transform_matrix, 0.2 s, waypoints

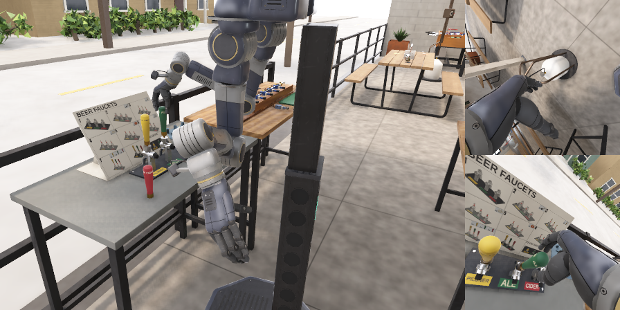R 518 -192 248, 0 1 -100, 90 -44 0, 48, tips 15 16 124, 24 78 126, 7 79 125, -10 42 58, -22 40 53. L -28 463 213, -58 -43 -69, 5 -87 50, 96, tips 15 12 123, 21 -106 124, 4 -106 125, -13 -107 122, -28 -104 102. Base. Camera -181 1053 682, 27 -87 -42, -95 -30 3
right matrix: 0.439 0.899 0.002 0.518 0.898 -0.439 0.005 -0.192 0.006 0.000 -1.000 0.248; gripper: 0.048; thumb: 0.015 0.016 0.124; index: 0.024 0.078 0.126; middle: 0.007 0.079 0.125; ring: -0.010 0.042 0.058; little: -0.022 0.040 0.053
left matrix: 0.810 0.049 -0.585 -0.028 -0.256 -0.867 -0.427 0.463 -0.528 0.495 -0.690 0.213; gripper: 0.096; thumb: 0.015 0.012 0.123; index: 0.021 -0.106 0.124; middle: 0.004 -0.106 0.125; ring: -0.013 -0.107 0.122; little: -0.028 -0.104 0.102
base: 0.000 0.000 0.000

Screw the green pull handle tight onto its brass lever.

right matrix: 0.440 0.898 0.002 0.518 0.898 -0.440 0.006 -0.193 0.006 -0.001 -1.000 0.248; gripper: 0.051; thumb: 0.015 0.013 0.124; index: 0.024 0.080 0.126; ring: -0.010 0.041 0.062; little: -0.022 0.039 0.055
left matrix: 0.810 0.049 -0.584 -0.028 -0.255 -0.868 -0.426 0.462 -0.528 0.495 -0.691 0.213
base: 0.000 0.000 -0.001
